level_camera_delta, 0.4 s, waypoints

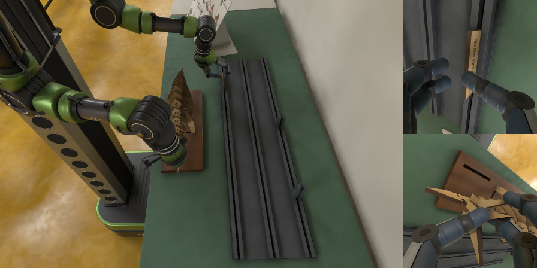R -129 640 404, -14 88 45, -56 -45 70, 5, tips 0 12 133, 12 46 147, -12 21 151. L 32 754 867, 50 87 1, -87 50 0, 13, tips 0 -1 140, 12 -32 147, -12 -29 147. Base. Camera 810, -5 80 59, 100 7 0

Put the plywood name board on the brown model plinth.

R499503500499500500495t500505496i500499500m500488497 L498503500500500500501t500500500i500500500m500500500 B500500500
